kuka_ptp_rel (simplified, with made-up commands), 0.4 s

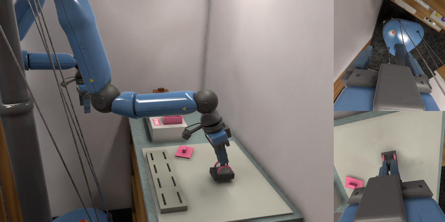R joints 37 8 92 8 -82 -23, 478 -484 91, 33 -9 -94, -24 -97 1, 11. L joints -4 -45 130 0 -85 4, 165 209 64, 0 0 -100, 0 -100 0, 94. Torso joints 830. Base. Camera -62 -1143 617, 41 82 -40, 90 -44 2

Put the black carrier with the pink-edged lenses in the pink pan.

R: PTP_REL {A1 -13.70, A2 -7.74, A3 15.33, A4 -4.56, A5 -6.48, A6 14.62}
R: GRIP(0.2)
L: PTP_REL {A1 -0.69, A2 0.05, A3 0.02, A4 -0.06, A5 -0.09, A6 0.69}
